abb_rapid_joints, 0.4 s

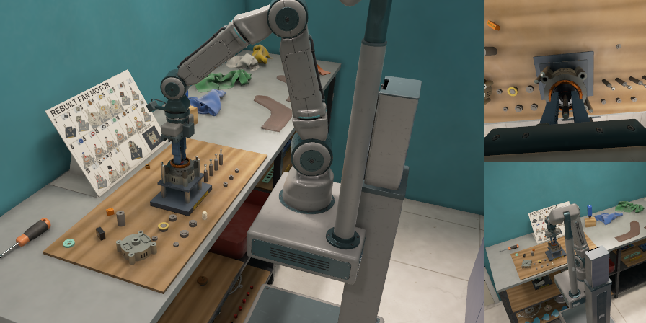R joints -14 8 0 122 0 50 16, 429 96 151, -1 0 -100, -2 -100 0, 20. Torso joints 452. Base. Camera -165 1176 827, 30 -82 -49, -93 -36 2
MoveAbsJ [-14.3,8.3,0.2,122.2,0.3,50.0,15.7], vmax, fine, tool0;
g_MoveTo 19.7;
Set_torso [452.3];
Set_base [0.0,0.0,0.0];

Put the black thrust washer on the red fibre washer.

MoveAbsJ [-14.3,7.3,0.2,121.4,0.3,51.8,15.7], vmax, fine, tool0;
g_MoveTo 23.7;
